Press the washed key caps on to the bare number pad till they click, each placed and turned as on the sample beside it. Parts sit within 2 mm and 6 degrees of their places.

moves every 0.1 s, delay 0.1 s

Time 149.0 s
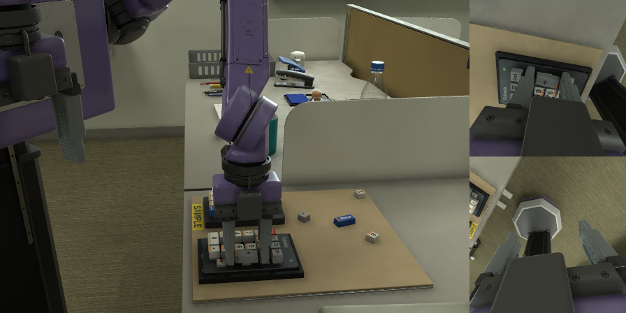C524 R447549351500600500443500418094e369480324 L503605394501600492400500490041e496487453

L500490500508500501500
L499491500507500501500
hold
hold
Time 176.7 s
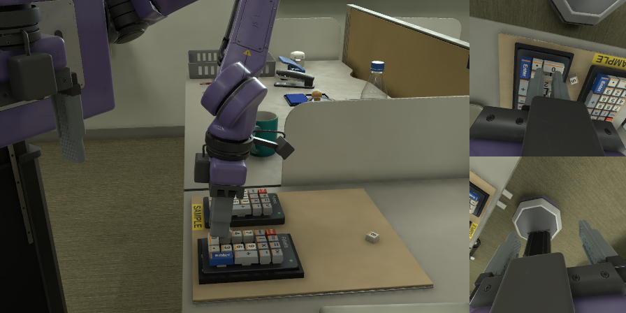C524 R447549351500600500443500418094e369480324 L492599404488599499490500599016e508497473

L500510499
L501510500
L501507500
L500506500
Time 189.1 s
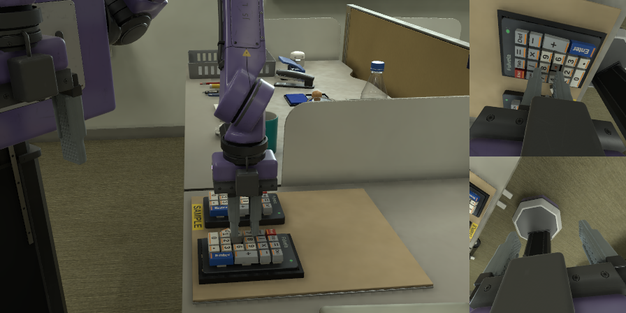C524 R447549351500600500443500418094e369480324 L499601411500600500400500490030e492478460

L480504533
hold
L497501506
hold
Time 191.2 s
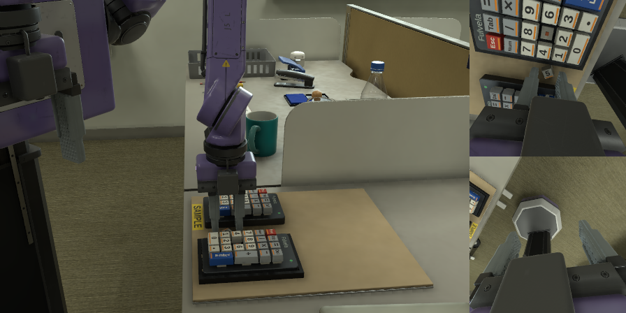C524 R447549351500600500443500418094e369480324 L494608420500600500400500490030e491478457

L500507500
L500506500
hold
hold
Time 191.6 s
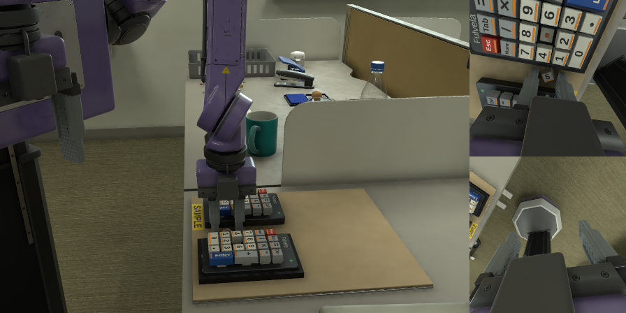C524 R447549351500600500443500418094e369480324 L495611420500600500401500490030e491480455

hold
L500501500
L499502500
hold
hold
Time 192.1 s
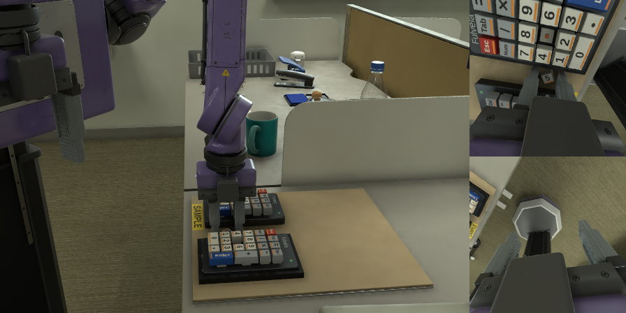C524 R447549351500600500443500418094e369480324 L494611420500600500401500490030e491480454

hold
L500500501500500500497
hold
L500500500500500500497
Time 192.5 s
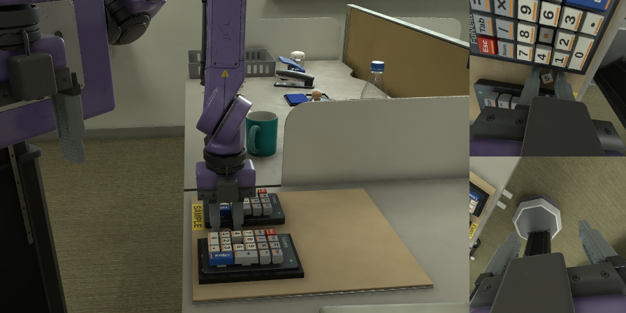C524 R447549351500600500443500418094e369480324 L494611420500600500401500490027e491480454

hold
L500500500500500500497
hold
L501500500
L505500501
L511499501
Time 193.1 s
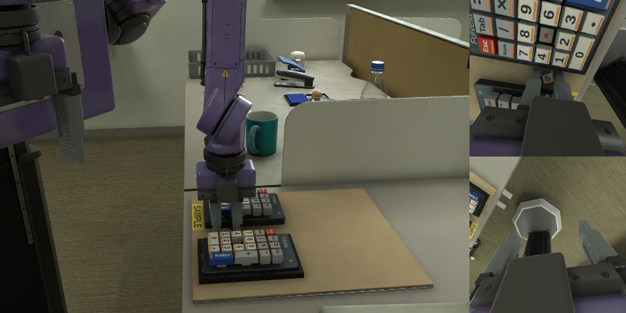C524 R447549351500600500443500418094e369480324 L494611420500600500400500490023e492480455

L519499503
L526499503
L531500504
L532500504
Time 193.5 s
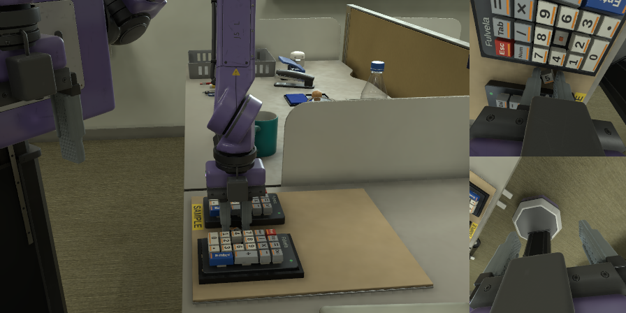C524 R447549351500600500443500418094e369480324 L501611421500600500400500490023e496482459

L533500504
L532500504
L533500504e515513521
L533500504e514513520
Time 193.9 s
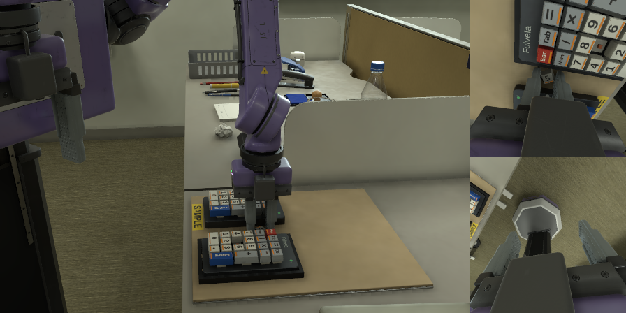C524 R447549351500600500443500418094e369480324 L512611422500600500400500490023e501486466

L533500504e513513518
L532499503e510512514
L530499503e508511512
L528499503e507511510
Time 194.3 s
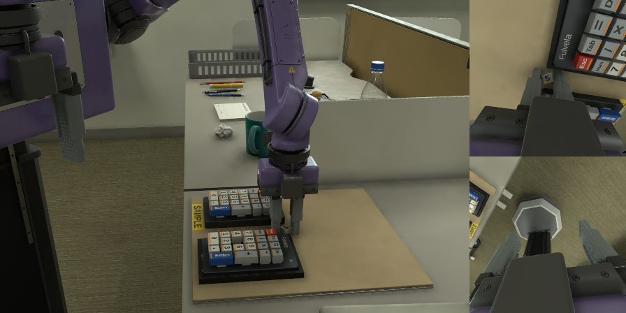C524 R447549352500600500443500418094e369480324 L523611423500600500401500490023e505490471

L524500503e506509507
L518500502e504506505
L511501501499500500500e503504502
L505501500500500500506e501502501
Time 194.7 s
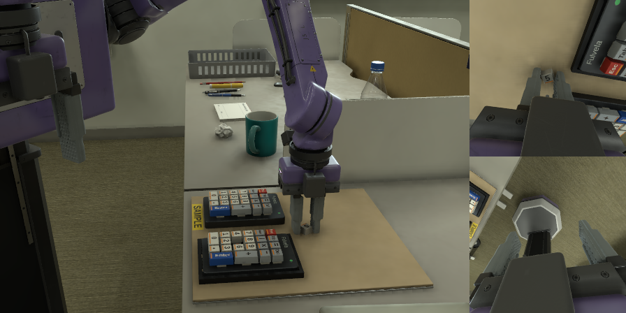C524 R447549351500600500443500418094e369480324 L530611424500600500401500490023e507493473

L501501500500500500500e500501500
Le500500499
hold
L500498500
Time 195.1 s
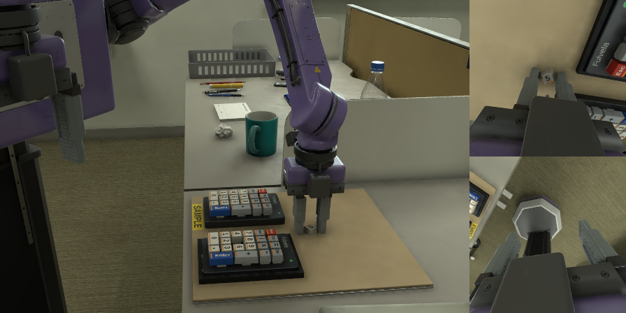C524 R447549351500600500443500418094e369480324 L531611424500600500400500490029e507493473

L500489500
L500480500
L499481500
L499488500
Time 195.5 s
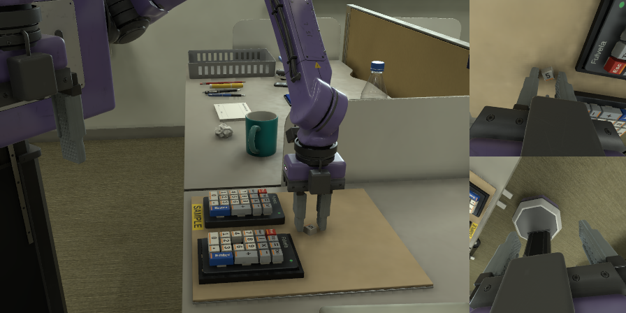C524 R447549351500600500443500418094e369480324 L531608423500600500401500490029e505490475

hold
hold
hold
hold
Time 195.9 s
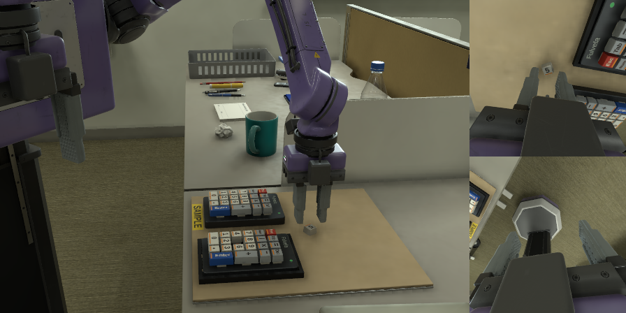C524 R447549351500600500443500418094e369480324 L531606423500600500400500490029e505490475

L502500497496487499497
L504499494493474498496
L505499492491463497500
L505500492491463496500
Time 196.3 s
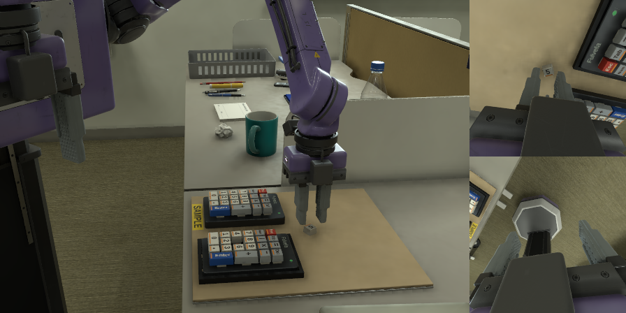C524 R447549351500600500443500418094e369480324 L532606422501600496404500473025e504488474

L504505494493473497500
L502511497
L501513499
L500511500500499500500
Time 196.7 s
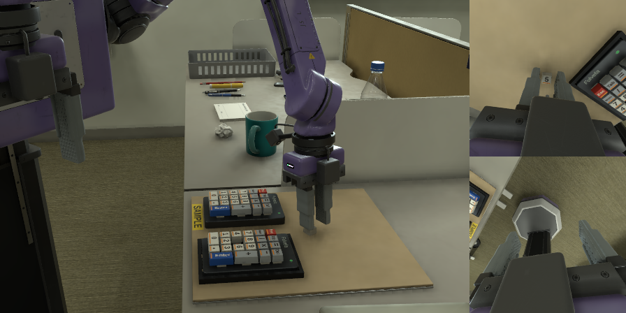C524 R447549351500600500443500418094e369480324 L533608420507599490415500447025e503487470

hold
L500502500500500500497
L500500500500500500496
L500500500500500500497
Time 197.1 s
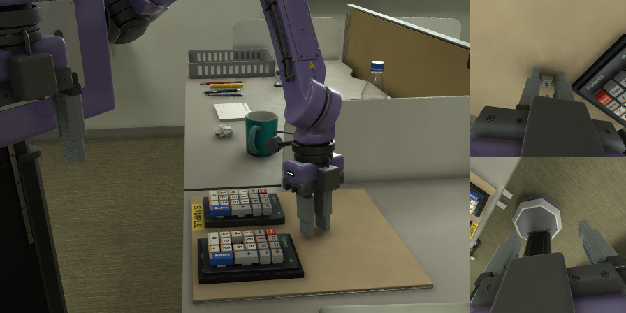C524 R447549351500600500443500418094e369480324 L533610420507599490416500446021e503488469

hold
L500500500500500500497
hold
L499500500500500500497
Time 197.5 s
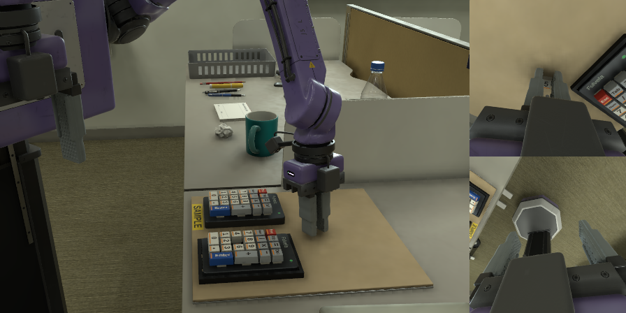C524 R447549351500600500443500418094e369480324 L533610420506599490416500446017e503488469

hold
L500498500
L500488501500500500496
L499477500500499500509e494488512
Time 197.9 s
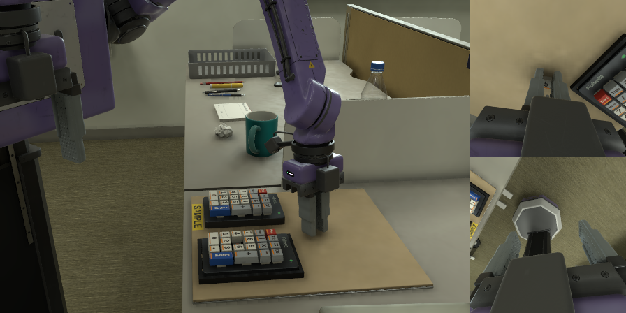C524 R447549351500600500443500418094e369480324 L533610420506599490416500446016e503487469

L494471497500494500500
L486472493500486500500
L474479486500474500500
L463486481500462500500
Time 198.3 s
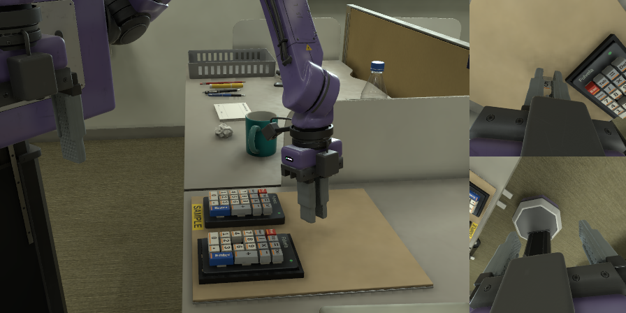C524 R447549352500600500443500418094e369480324 L530601419508599490421500439016e497480469

L454493475500453500500
L449498474500448500500
L449500474500448500500
L453501476500451500500
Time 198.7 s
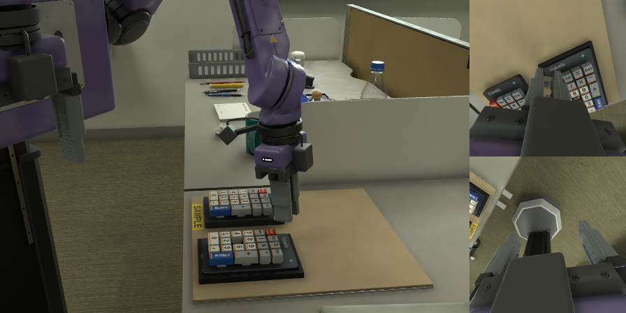C524 R447549351500600500443500418094e369480324 L515598411512599495463500407016e480473449

L463502481500461500500
L473502486499472501500
L485502493499484500500
hold
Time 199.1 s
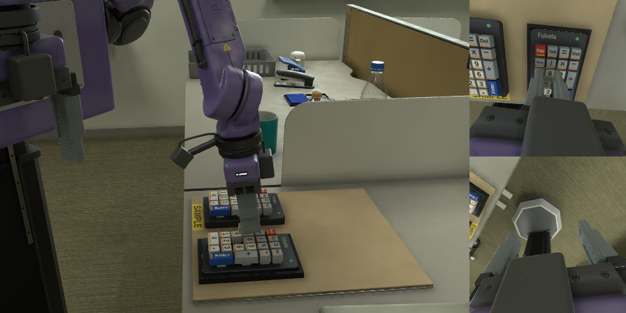C524 R447549351500600500443500418094e369480324 L503599405513599501506500400016e468473439

hold
L500500500
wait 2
L500504499500500501500
L500507499
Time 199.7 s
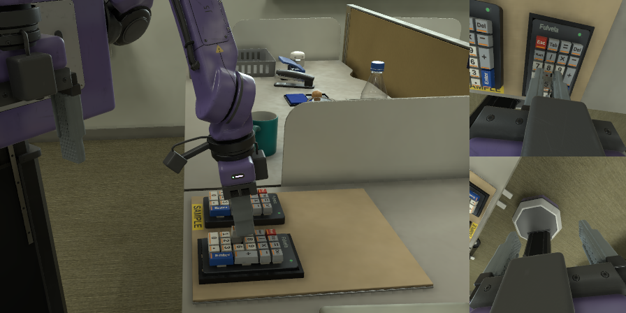C524 R447549351500600500443500418094e369480324 L502599405513599501510500400016e467473439

L500510499e508507497
L501509499e508506498
L500508499e508505499
L500506500e506504500
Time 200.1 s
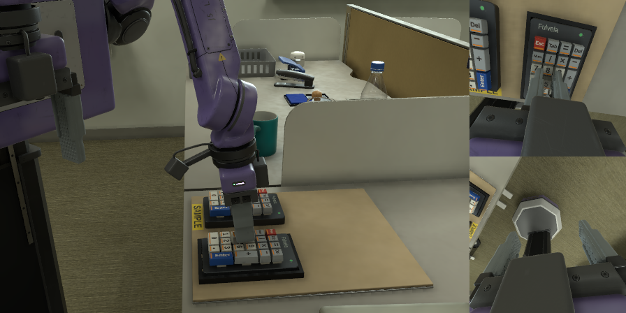C524 R447549351500600500443500418094e369480324 L502602404512599501510500400016e470475438

Le504502500
L500501500500500500510
L500500500500500500506
hold
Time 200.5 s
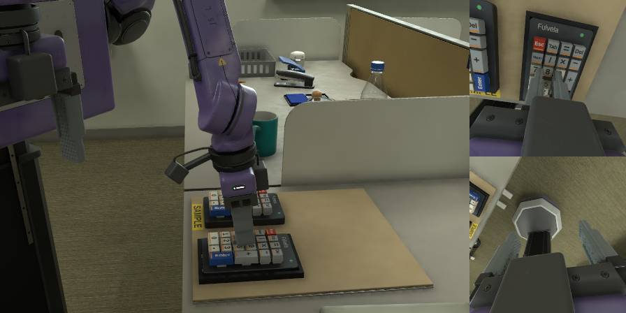C524 R447549351500600500443500418094e369480324 L502603404512599501510500400023e471476438

hold
L499500500500500501500
L497499500500500507500
L494498499499500512500
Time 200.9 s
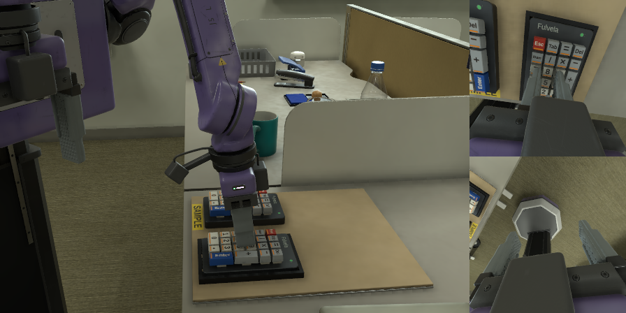C524 R447549351500600500443500418094e369480324 L502603404510599501510500400022e472476439

L495498500499500512500
hold
hold
hold
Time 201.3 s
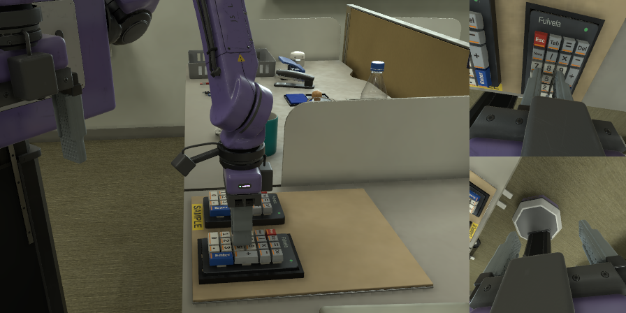C524 R448549352500600500443500418094e369480324 L501603404500600500510500400022e479476444

hold
hold
L501502500
L501503500
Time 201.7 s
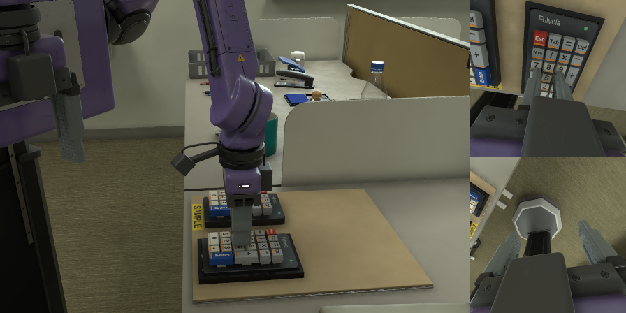C524 R447549351500600500443500418094e369480324 L500603404500600500510500400022e479476444

L500503500
hold
hold
hold
L500500500500500500496
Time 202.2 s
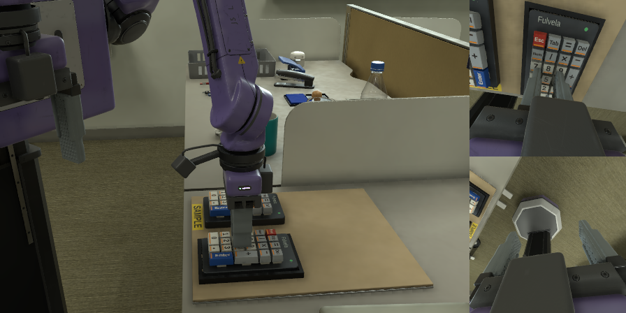C524 R447549351500600500443500418094e369480324 L500603404500600500510500400022e480477443

hold
hold
hold
L500500500500500500496
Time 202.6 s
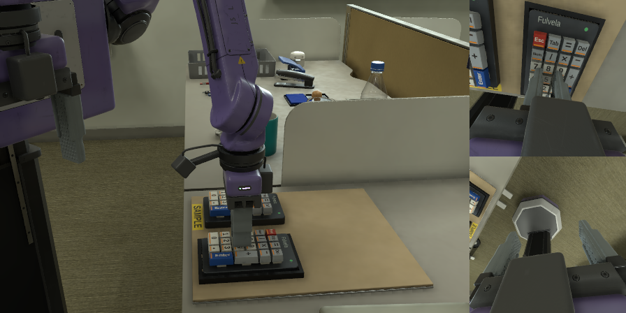C524 R447549351500600500443500418094e369480324 L500603404500600500510500400018e480477443

hold
L500500500499500500507
hold
hold
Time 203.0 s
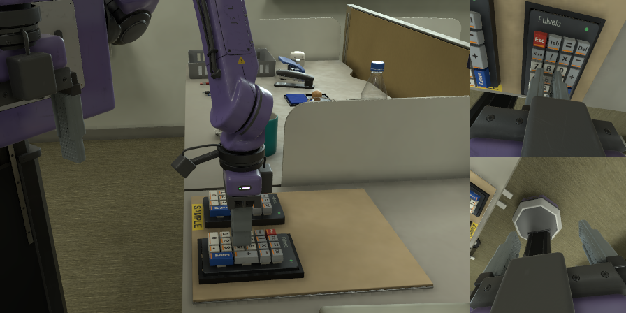C524 R447549351500600500443500418094e369480324 L500603404500600500510500400022e480477443

hold
L500499500
L500497500
L500496500
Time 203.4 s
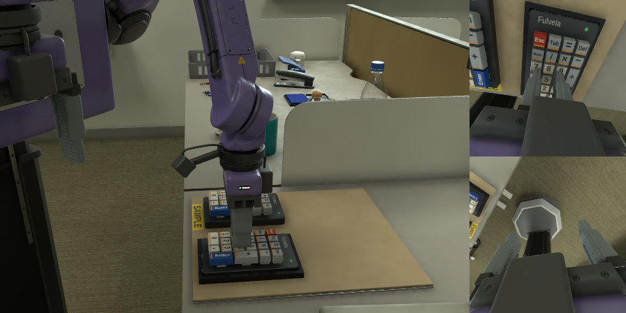C524 R447549351500600500443500418094e369480324 L500603404500600500510500400022e480477443

hold
hold
hold
hold
L500500500500500500485
